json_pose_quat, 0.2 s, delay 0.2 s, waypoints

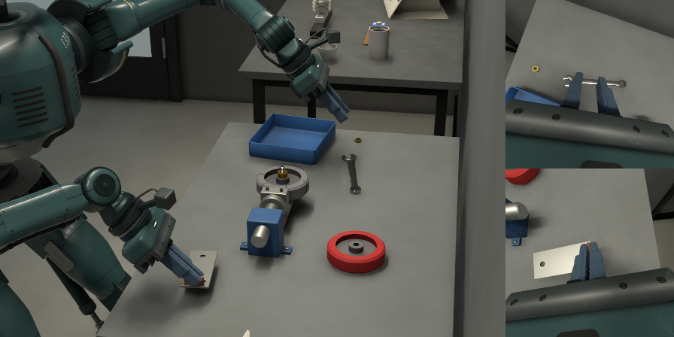R 495 -148 47, 63 24 -74, 36 -93 0, 3. L 538 381 124, 61 19 -77, 29 -96 0, 23. Base. Camera 1096 -1073 804, -41 79 -46, 89 45 -3
{"right": {"position": [0.495, -0.148, 0.047], "rotation": [0.065, -0.916, -0.170, -0.357], "gripper": 0.003}, "left": {"position": [0.538, 0.381, 0.124], "rotation": [0.049, -0.931, -0.141, -0.333], "gripper": 0.023}, "base": [0.000, 0.000, 0.000]}

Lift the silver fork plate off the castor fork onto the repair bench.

{"right": {"position": [0.494, -0.151, 0.019], "rotation": [0.066, -0.916, -0.169, -0.357], "gripper": 0.000}, "left": {"position": [0.537, 0.382, 0.125]}, "base": [0.000, 0.000, -0.001]}
